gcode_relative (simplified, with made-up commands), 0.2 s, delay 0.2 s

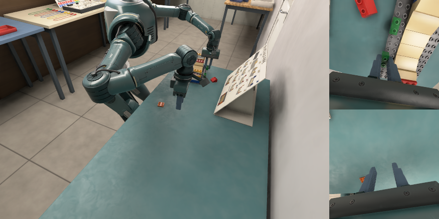R 268 -423 151, 0 0 -100, -28 -96 0, 38. L 510 110 44, 1 1 -100, -96 28 -1, 15. Base. Camera 171 -1013 632, 5 75 -66, 100 -1 5

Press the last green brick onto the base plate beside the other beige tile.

T2 G91 G1 X-0.4 Y-0.7 Z-0.1 A0.0 B-0.1 C0.1 S8.1
